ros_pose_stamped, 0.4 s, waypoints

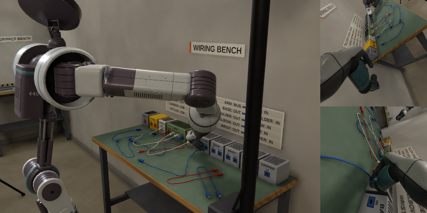R 749 -156 53, 62 2 -79, 0 100 3, 2, tips 21 42 153, 24 74 155, 9 56 79. L 654 753 204, 37 10 -92, -27 96 -1, 15, tips 25 -34 133, 26 -83 135, 8 -54 93. Base. Camera -370 -1276 739, 58 77 -27, 80 -60 -2
right_pose: {position: {x: 0.7492, y: -0.1563, z: 0.0529}, orientation: {x: 0.005, y: 0.945, z: 0.012, w: 0.326}}
right_gripper: {position: 0.0022}
right_thumb: {thumb_x: 0.0210, thumb_y: 0.0424, thumb_z: 0.1531}
right_index: {index_x: 0.0238, index_y: 0.0744, index_z: 0.1549}
right_middle: {middle_x: 0.0087, middle_y: 0.0557, middle_z: 0.0795}
left_pose: {position: {x: 0.6543, y: 0.7525, z: 0.2044}, orientation: {x: -0.135, y: 0.972, z: 0.024, w: 0.193}}
left_gripper: {position: 0.0146}
left_thumb: {thumb_x: 0.0246, thumb_y: -0.0335, thumb_z: 0.1333}
left_index: {index_x: 0.0257, index_y: -0.0827, index_z: 0.1353}
left_middle: {middle_x: 0.0083, middle_y: -0.0543, middle_z: 0.0926}
base: {forward: 0.0000, left: 0.0000, turn_left: 0.000}

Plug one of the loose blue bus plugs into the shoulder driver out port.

right_pose: {position: {x: 0.7564, y: -0.1567, z: 0.0549}, orientation: {x: 0.005, y: 0.945, z: 0.012, w: 0.327}}
right_gripper: {position: 0.0004}
right_thumb: {thumb_x: 0.0211, thumb_y: 0.0479, thumb_z: 0.1512}
right_index: {index_x: 0.0244, index_y: 0.0686, index_z: 0.1536}
right_middle: {middle_x: 0.0087, middle_y: 0.0558, middle_z: 0.0788}
left_pose: {position: {x: 0.6548, y: 0.7526, z: 0.2067}, orientation: {x: -0.132, y: 0.971, z: 0.025, w: 0.196}}
left_gripper: {position: 0.0147}
left_thumb: {thumb_x: 0.0247, thumb_y: -0.0333, thumb_z: 0.1338}
left_index: {index_x: 0.0265, index_y: -0.0832, index_z: 0.1352}
left_middle: {middle_x: 0.0088, middle_y: -0.0543, middle_z: 0.0921}
base: {forward: -0.0005, left: -0.0008, turn_left: -0.001}
